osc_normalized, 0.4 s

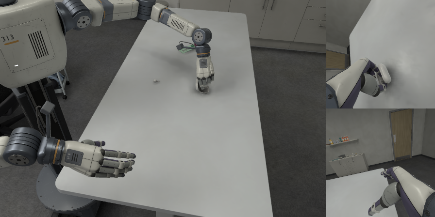R 619 17 195, -4 79 -61, 96 20 20, 96, tips 15 -12 123, 21 106 124, 4 106 125, -13 107 122, -28 104 102. L 442 604 29, 2 28 -96, -68 71 19, 12, tips 15 -28 125, 15 -66 125, 6 -43 72, -10 -41 64, -22 -40 57. Base. Camera 1022 -173 745, -55 49 -68, 67 75 1

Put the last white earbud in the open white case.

[0.000, 0.000, 0.000, 0.000, 0.000, 0.000, -1.00, 0.000, 0.000, 0.000, 0.000, 0.000, 0.000, 0.000, 0.000, 0.000, 0.000, 0.000, 0.000, 0.000, 0.000, 0.000, -0.089, -0.066, 0.333, 0.012, -0.105, -0.039, 0.63, -0.001, 0.027, 0.003, 0.001, -0.031, 0.003, 0.000, 0.000, 0.000, 0.000, -0.001, 0.015, 0.005, 0.001, 0.007, 0.000, 0.000, 0.000]
